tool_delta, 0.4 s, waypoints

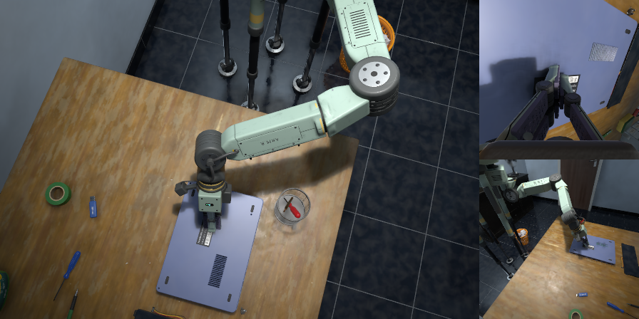R -70 1027 104, -3 82 -57, -5 -57 -82, 0. Camera 1067, 0 97 26, 100 0 0

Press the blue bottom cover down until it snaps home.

R502495503501500500500
